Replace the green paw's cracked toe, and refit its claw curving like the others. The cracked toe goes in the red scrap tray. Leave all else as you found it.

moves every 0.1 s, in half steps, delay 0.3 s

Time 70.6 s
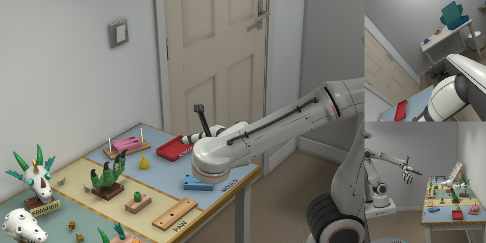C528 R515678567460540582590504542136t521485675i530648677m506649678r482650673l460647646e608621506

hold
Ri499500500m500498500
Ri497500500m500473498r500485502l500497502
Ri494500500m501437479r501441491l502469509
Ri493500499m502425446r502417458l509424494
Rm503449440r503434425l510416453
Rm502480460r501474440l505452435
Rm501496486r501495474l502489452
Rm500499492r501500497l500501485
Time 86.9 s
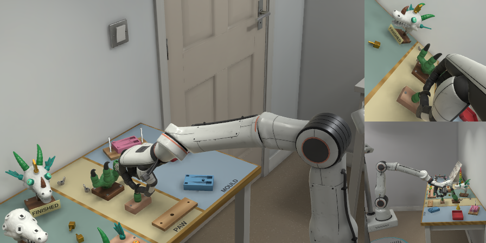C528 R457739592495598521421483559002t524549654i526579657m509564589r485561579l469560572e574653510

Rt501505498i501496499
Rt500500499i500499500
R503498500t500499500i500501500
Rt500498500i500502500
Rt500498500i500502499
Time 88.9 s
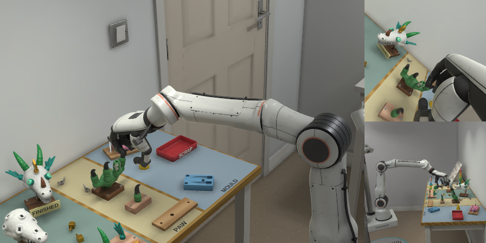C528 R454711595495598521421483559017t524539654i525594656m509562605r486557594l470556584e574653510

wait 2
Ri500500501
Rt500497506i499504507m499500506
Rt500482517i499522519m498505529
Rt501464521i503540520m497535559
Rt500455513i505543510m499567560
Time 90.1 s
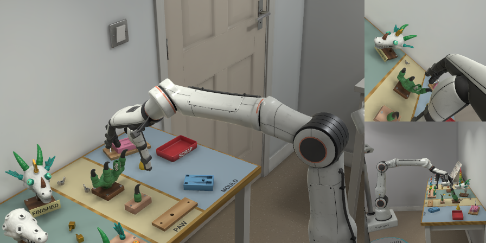C528 R453708595495598521421483559131t523488676i530645678m507637679r486557594l470555584e573653511

Rt500505501i500499500m500499500
R500498503499498502500t500512502i500492501m500492500
R497498508498496503500t500517501i500487501m500488500
R495500514498494506500t499513500i500488500m500488500
R494500518497492510500t499510500i500489500m500488500
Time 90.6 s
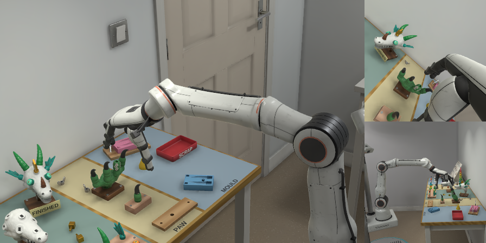C528 R453708595495598521421483559136t522488676i534646678m509647678r486557594l470555584e573653511

R495500521495492511500t500511500i500489500m500488500
R494498523495492511500t500515500i500489500m500488500
R493500524496492512500t500512500i500489500m500488500
R494498523496492512500t500510500i500489500m500488500
R492498521496492512500t500509500i500489500m500488500
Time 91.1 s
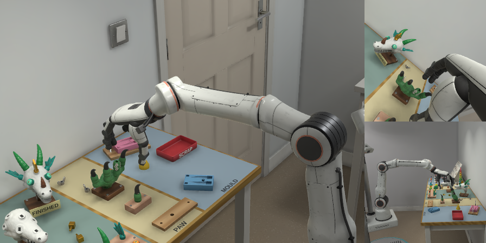C528 R450709600487598517419480554094t521510677i533625678m509626678r486557594l470555584e572654513

R492498521496492512500t500508500i500488500m500488500
R494502523495492511500t500508500i500488500m500488500
R494504523496492512500t500509500i500487500m500488500
R492510521497492510500t500509500i500494500m500495500
R490516517496494509500t500503500i500495500m500495500
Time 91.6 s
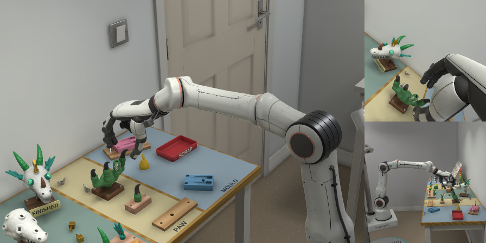C528 R447709605476596512417473548058t521527677i533606678m509606678r486557594l470555584e570654517

R491522513497496508500t500503500
R493524510t500502499i500497499m500498499
R494522505500498503500t500501500i500499500m500499500
R495522504t500502500i500499500m500499500
R496522502t501507499i500497499m500496499r500500497l500500498
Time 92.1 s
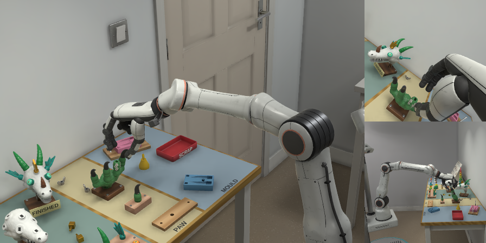C528 R444713610468594507416468544039t521535677i533595678m509596678r486557594l470555584e567656522

R497520500t500501500i500501500m501500500r501500500l500500501
R497520500i500502500m500501500r500500501l500500501
R497518500m500502501
R496520499
R496520499
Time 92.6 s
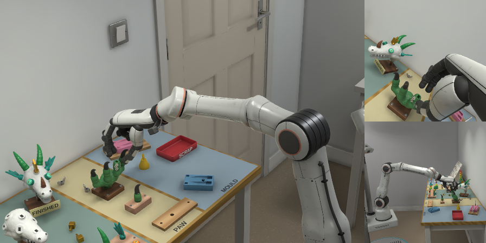C528 R442719611467594507416468543033t522540676i533594678m509594677r486557593l469555584e565656524

R496518502
R497514500
R500510500
R500502500
hold
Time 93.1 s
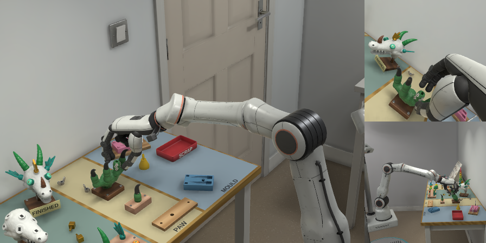C528 R441725612467594507416468544036t521538677i533595678m509595678r486557594l469555585e563657525

hold
R499498494499500502500t500501500m500499500
R499498492t500505500i500496500m500495500
Rm500495500
R500498497t500505500i500496500m500495500
Rt500504500i500496500m500495500
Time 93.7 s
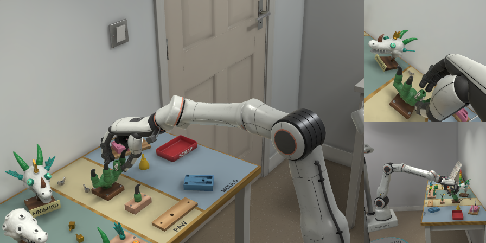C528 R440726611467594506416467544036t521538677i533595678m509595678r486557594l469555585e563657525

Rt500499500i500496500m500495500
Ri500496500m500495500
Ri500496500m500495500
Ri500496500m500495500
Ri500495500m500494500
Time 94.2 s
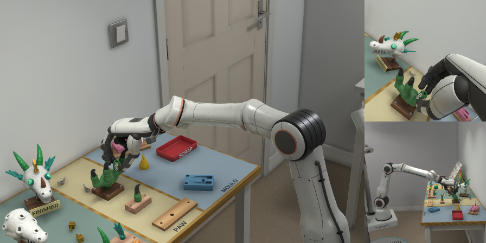C528 R440726611466594506416467544024t521542677i533589678m509586678r486557594l469555585e563657525

Ri500495500m500494500
Ri500495500m500499499
Ri500495500
R504498498t500508498i499497499m500495498r500500499
R504488498t502522494i498492496m499488495r500501496l501501497
